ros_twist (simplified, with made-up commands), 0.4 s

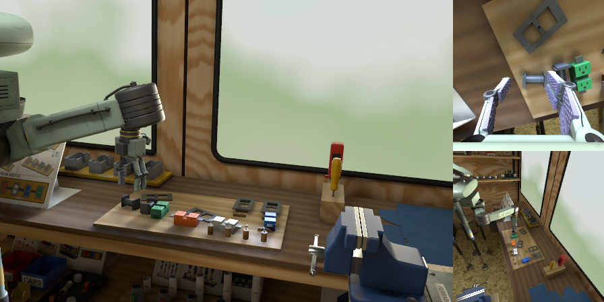R 619 -49 85, 0 0 -100, -2 -100 0, 68. Base. Camera -356 -970 529, 84 49 -24, 52 -86 4

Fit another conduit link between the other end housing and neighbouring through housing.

twist: {linear: {x: -0.047, y: -0.032, z: -0.001}, angular: {x: 0.00, y: 0.00, z: -0.02}}
gripper: {position: 0.063}
cmd_vel: {linear: {x: 0.000, y: 0.000}, angular: {z: 0.000}}
